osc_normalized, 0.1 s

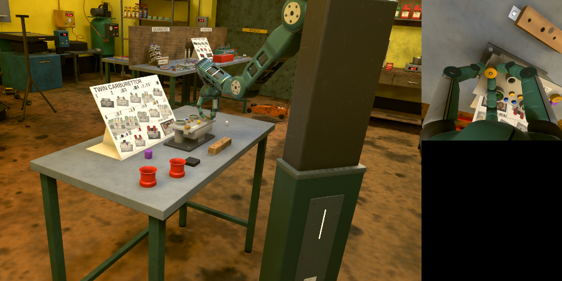R 584 91 109, 0 0 -100, -63 78 0, 25, tips 0 -22 152, 17 10 151, -19 11 152. Base. Camera -829 619 545, 87 -34 -35, -33 -94 7

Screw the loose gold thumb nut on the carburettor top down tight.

[0.003, -0.002, 0.000, 0.001, 0.004, 0.335, 0.62, 0.000, 0.000, 0.000, 0.000, 0.000, 0.000, 0.000, 0.000, 0.000, 0.000, 0.000, 0.000]
